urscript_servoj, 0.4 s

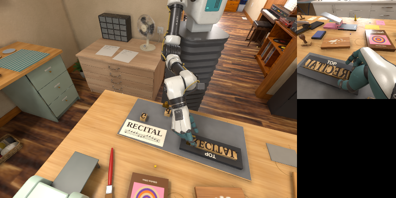R joints 26 11 75 23 -51 36, 641 -268 65, 32 53 -78, 87 -50 2, 32, tips 15 14 125, 15 79 125, 7 44 69, -10 40 61, -22 41 54. Torso joints 458. Base. Camera 887 -515 559, -70 14 -70, 18 98 2
servoj([0.4539, 0.1974, 1.3074, 0.3954, -0.8820, 0.6352])
rq_move(170)
set_thumb([0.015, 0.014, 0.125])
set_index([0.015, 0.079, 0.125])
set_middle([0.007, 0.044, 0.069])
set_ring([-0.010, 0.040, 0.061])
set_little([-0.022, 0.041, 0.054])
set_torso([0.458])
set_base([0.000, 0.000, 0.0000])

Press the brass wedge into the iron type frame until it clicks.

servoj([0.3676, 0.3408, 1.5249, 0.6392, -1.1566, 0.2757])
rq_move(171)
set_thumb([0.015, 0.015, 0.125])
set_middle([0.007, 0.044, 0.074])
set_ring([-0.010, 0.040, 0.063])
set_little([-0.022, 0.040, 0.058])
set_base([0.000, 0.000, -0.0002])
